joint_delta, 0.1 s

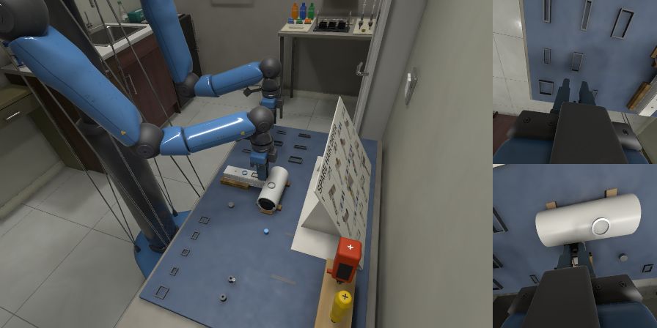R joints -32 16 81 1 -97 32, 468 29 914, -1 2 -100, -1 -100 -2, 15. L joints 10 0 109 0 -109 -10, 424 274 953, 0 0 -100, -1 -100 0, 22. Torso joints 806. Base. Camera 691 -586 1566, -31 67 -68, 93 35 -8

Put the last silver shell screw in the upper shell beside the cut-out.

R502499520500481498508 B500500500
